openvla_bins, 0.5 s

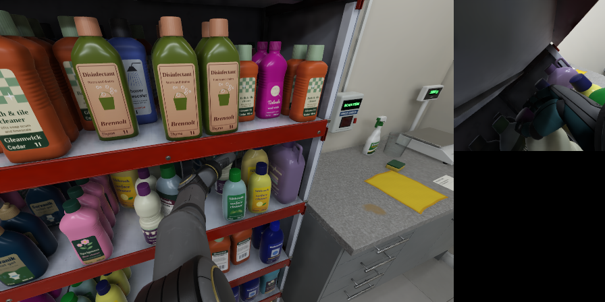R -12 -19 660, -16 -51 84, 99 -11 12, 25, tips 13 20 105, 20 57 105, 5 57 105. Base. Head -31 29. Camera 1585, 0 -87 -49

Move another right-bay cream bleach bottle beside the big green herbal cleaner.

96 157 105 129 98 111 30 127 129 128 128 128 128 129 128 129 128 128 128 128 128
